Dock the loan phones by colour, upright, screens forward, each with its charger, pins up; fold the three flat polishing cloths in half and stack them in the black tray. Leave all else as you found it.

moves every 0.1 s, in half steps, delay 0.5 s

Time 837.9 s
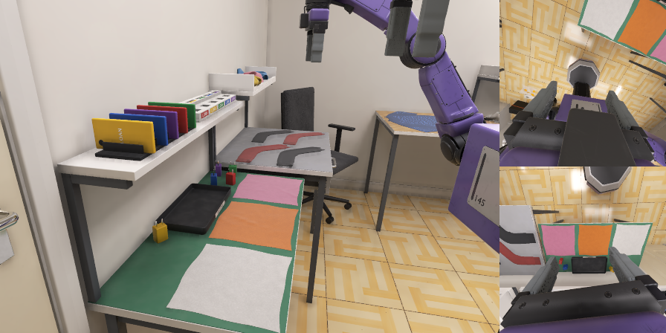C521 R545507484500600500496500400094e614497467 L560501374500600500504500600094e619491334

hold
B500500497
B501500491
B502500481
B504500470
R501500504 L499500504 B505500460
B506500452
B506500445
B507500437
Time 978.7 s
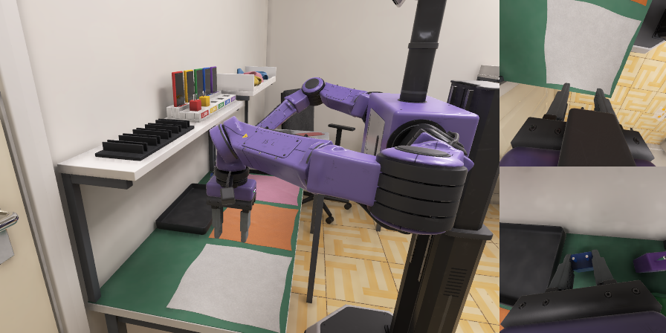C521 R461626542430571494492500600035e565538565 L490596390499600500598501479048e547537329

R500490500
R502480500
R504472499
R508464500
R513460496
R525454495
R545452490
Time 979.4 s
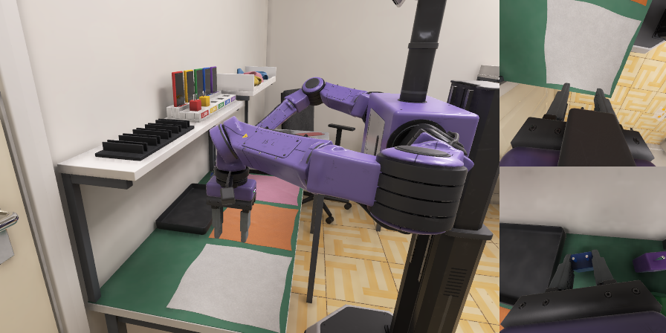C521 R461625542430571494492500600035e565538565 L490596390499600500598501479048e547537329

R568450486500502500500
R585448481
R598448478500502500500
R604448477500502500500
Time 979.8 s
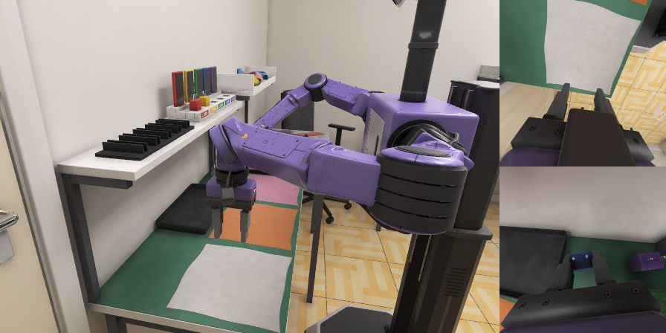C521 R463619541430571494492500600035e567534565 L490596390499600500598501479048e547537329

R606446477500502500500
R602444478500504500500
R587436482e592498521
R570426487500506498500e581500515
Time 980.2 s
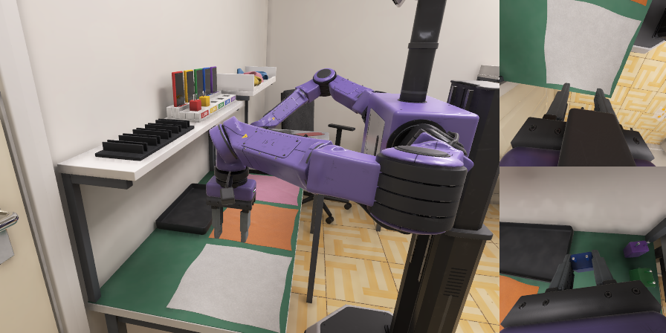C521 R474611539429571495492500600035e577529570 L490596390499600500598501479048e547537329

R544410492500508498500e560490505
R525398499500510498500
R507388503500510500500e527490497
R497382507500512500500e516500501
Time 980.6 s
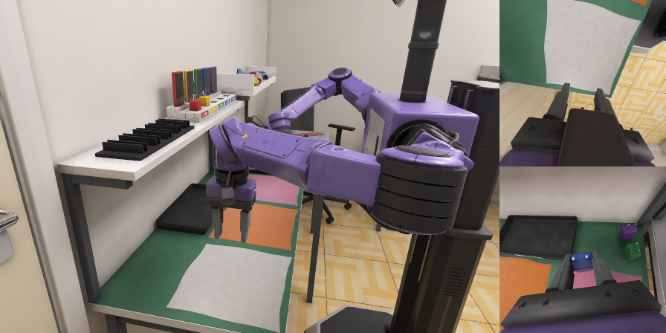C521 R491602536429570496494500600035e594528577 L490596390499600500598501479048e547537329

R492378509500512500500e504502501
R492376511500514500500e497488495
R492376509500512500500e491480492
R492376509500512500500e488468488
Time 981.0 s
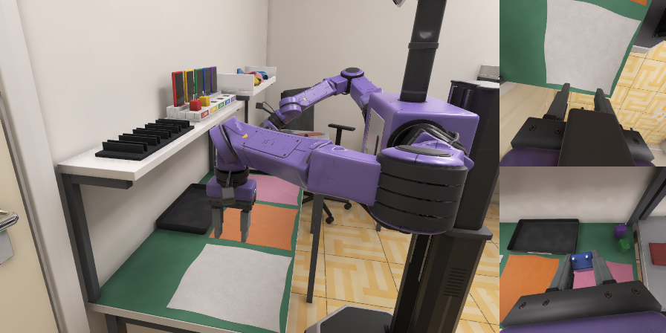C521 R498587535429571499499500600035e605528579 L490596390499600500598501479048e547537329

R490378508500512500500e484466487
R488380510500512500500e481460482
R477390512500512500500e473456479
R463400513500512500500
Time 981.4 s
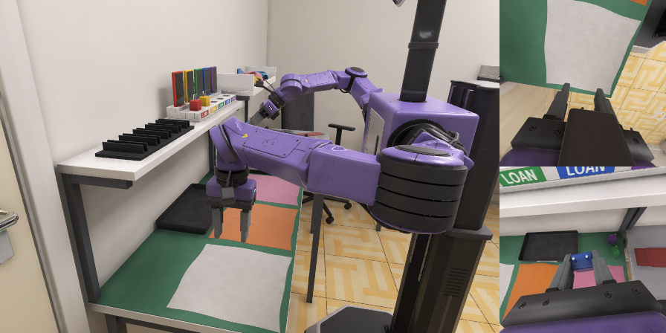C521 R497567536429571504506500600035e607527579 L490596391499600500598501479048e547537329

R442418518500510500500
R425436520500508500500
R416456525500508502500 L500500500
R416472525502506502500
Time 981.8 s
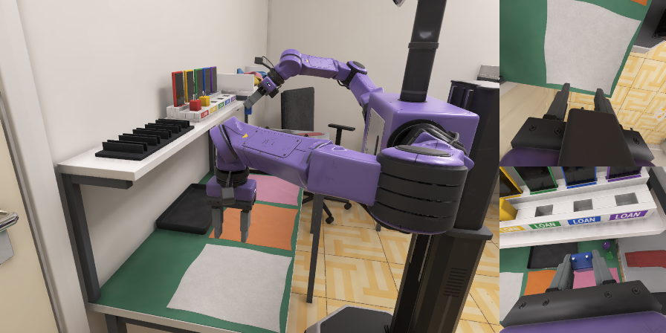C521 R496546538430571509513500599035e605522577 L490596390499600500598501479048e547537329

R427488521
R442500516502502502500
R457510512
R466516510
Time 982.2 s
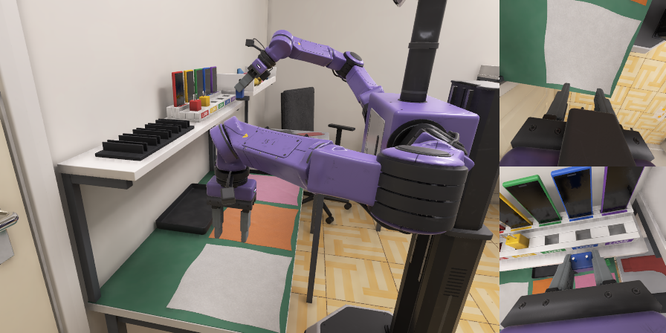C521 R486533541431571513518500598035e598513572 L490596390499600500598501479048e547537329

R474518507
R478516506
R485512503
R489508502
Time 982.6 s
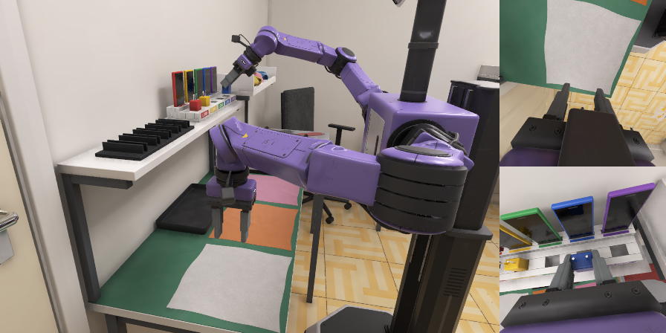C521 R474531544431571515521500598035e589509566 L490596390499600500598501479048e547537329

R494504501
hold
hold
hold
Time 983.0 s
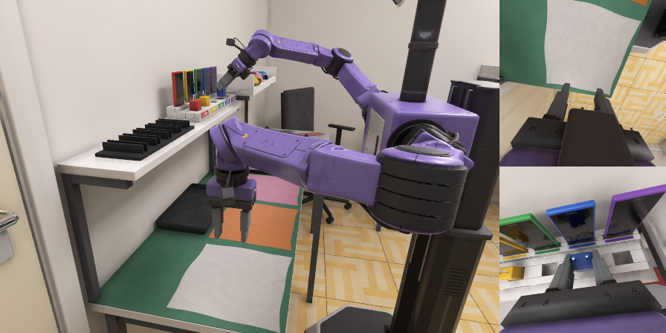C521 R470534545431571515521500598035e586509565 L490596391499600500598501479048e547537329

hold
hold
R502502500
R502504500
R502506500
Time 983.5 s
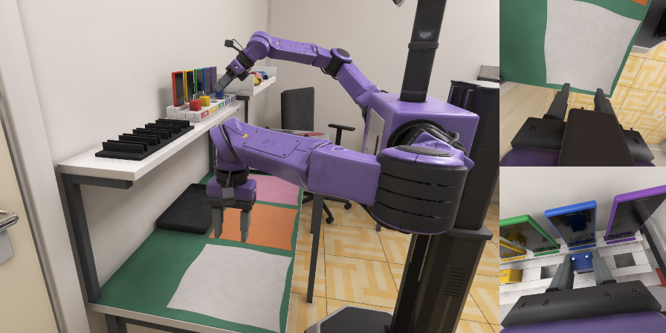C521 R469535545431571515521500598035e585510565 L490596390499600500598501479048e547537329

R500508500
R500512500
R500514500
R500514500
R500516500
R500516498
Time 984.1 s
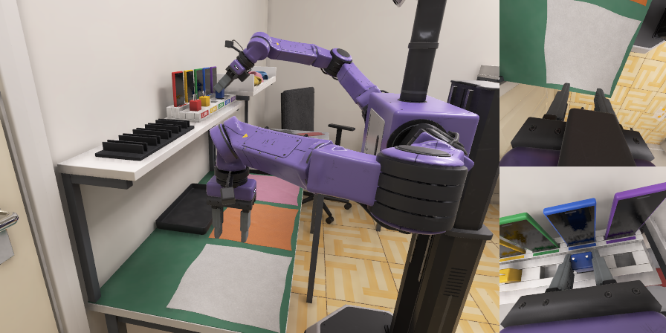C521 R469535545431571515521500598035e585510565 L490596390499600500598501479048e547537329

R500516498
R500512500
R502510500
hold
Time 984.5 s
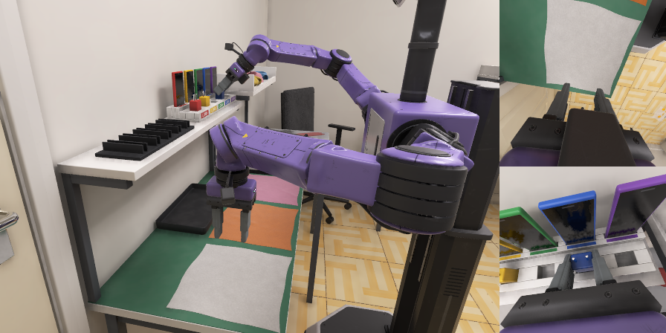C521 R469538546431571515521500598035e585511566 L490596390499600500598501479048e547537329

hold
R500500500
hold
hold
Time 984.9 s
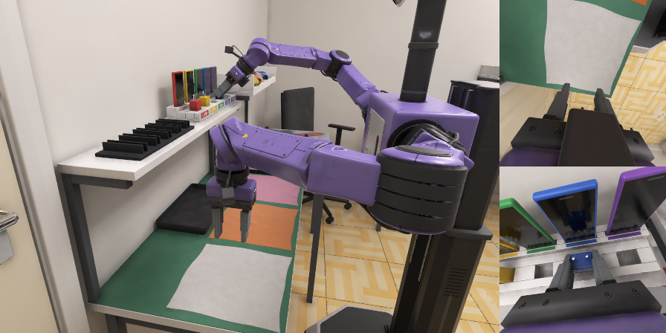C521 R469540545431571515521500598035e585512566 L490596390499600500598501479048e547537329

R500500500500500500513
hold
hold
hold
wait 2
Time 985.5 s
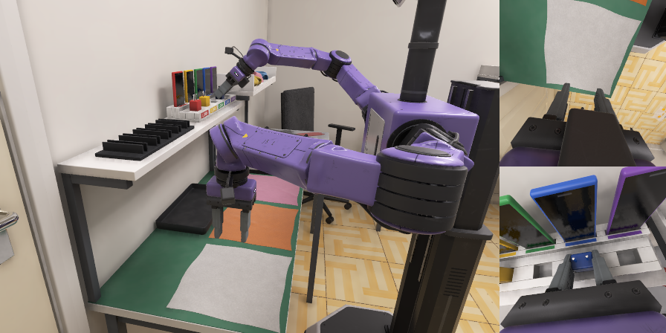C521 R469541545431571515521500598035e585512566 L490596390499600500598501479048e547537329

R504494499
R511488498
R521478496
R532470494
R546468492500504500500
R560472493500510500503
R576484494500518500500
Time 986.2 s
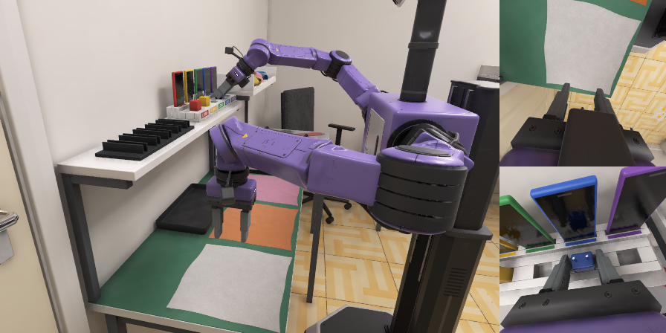C521 R469540545431571515521500598048e585512566 L490596390499600500598501479048e547537329

R588500498500526500500
R595522502500534500500
R595542506498542498500e542510516
R584562510498546498500e524516515
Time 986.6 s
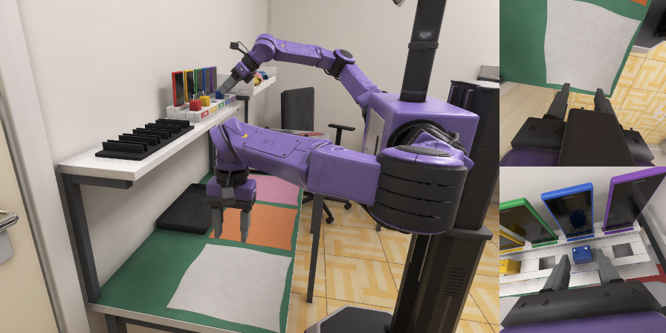C521 R475536544431570516522500598049e588511567 L490596390499600500598501479048e547537329

R567578513498548498503e506514509
R546592517500548498500
R531602520500548498500
R523608521500548498500
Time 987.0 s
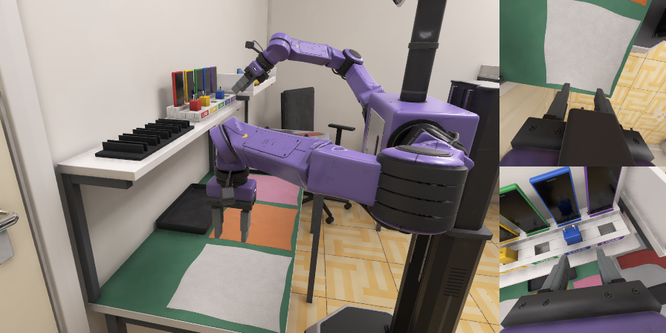C521 R489536544433570526536500593051e597510570 L490596390499600500598501479048e547537329

R521612520500548500500
R519612520500546500500
R519612520500546500500
R519610520500546500500e437500476
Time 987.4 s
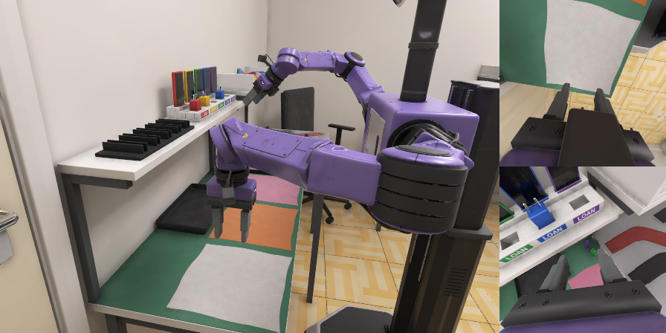C521 R500549546443571542560500580054e600513572 L490596390499600500598501479048e547537329

R521612520500546500500
R521610518500546500500
R521610518500546500500
R519608518500546500500
